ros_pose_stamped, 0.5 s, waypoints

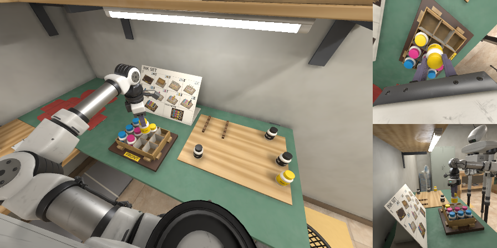R 630 322 187, -1 0 -100, -82 -58 1, 35. Base. Head 14 46. Camera 248 19 623, 68 17 -72, 24 -97 0
pose: {position: {x: 0.6302, y: 0.3220, z: 0.1867}, orientation: {x: 0.889, y: -0.459, z: -0.003, w: 0.003}}
gripper: {position: 0.0351}
base: {forward: 0.0000, left: 0.0000, turn_left: 0.000}
head: {pan: 0.240, tilt: 0.799}

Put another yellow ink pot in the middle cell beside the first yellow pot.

pose: {position: {x: 0.6292, y: 0.3248, z: 0.1517}, orientation: {x: 0.889, y: -0.458, z: -0.002, w: 0.002}}
gripper: {position: 0.0302}
base: {forward: 0.0001, left: 0.0001, turn_left: 0.000}
